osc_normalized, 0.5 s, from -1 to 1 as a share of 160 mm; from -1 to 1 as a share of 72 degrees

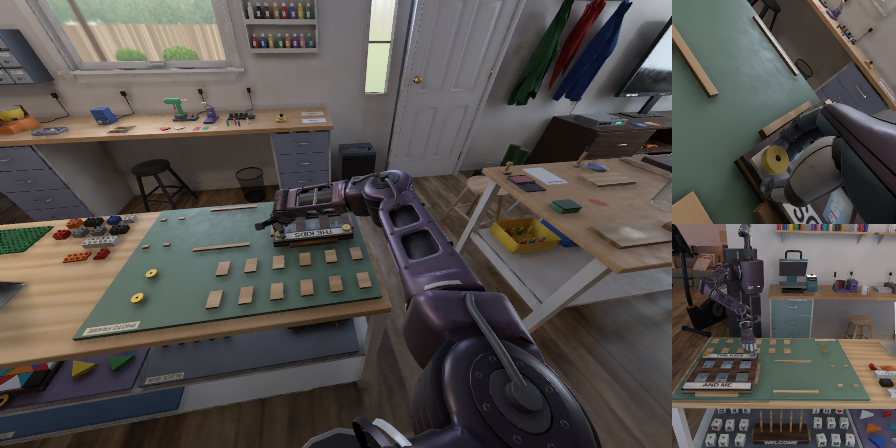R 644 -252 60, 1 0 -100, 98 -18 1, 29, tips 13 20 105, 21 63 106, 5 59 105, -8 34 55, -18 33 50. Base. Camera 121 -56 563, 58 -48 -66, -63 -77 0

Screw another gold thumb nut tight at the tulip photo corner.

[0.138, 0.152, -0.005, -0.002, 0.003, 0.064, 0.42, 0.000, 0.000, 0.000, 0.005, 0.033, 0.006, 0.001, 0.067, 0.026, 0.000, 0.000, 0.000, 0.000, 0.000, 0.000, -0.002, 0.000, 0.000]
